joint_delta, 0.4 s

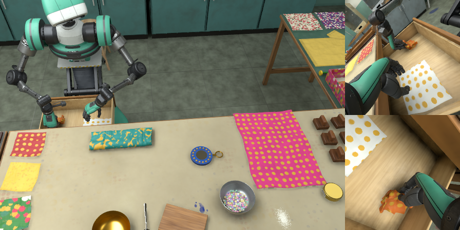R joints 34 34 -43 105 39 -96 44, 410 -140 733, -54 0 -84, 84 0 -54, 0, tips 13 39 124, 22 48 125, 4 49 125, -13 47 122, -28 49 110. L joints 41 36 -34 102 77 -85 -51, 459 104 829, -1 0 -100, 1 100 0, 40, tips 15 -19 124, 21 -74 125, 4 -75 125, -13 -75 121, -27 -77 110. Torso joints 224. Base. Camera 1759 421 2270, -66 8 -75, 10 99 1

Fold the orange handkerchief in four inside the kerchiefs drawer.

R480511499520430572511501t506532484i496482492m500492496r500500500l500500500 Lt500500500i500500500m500500500r500500500l500500500 B500500500
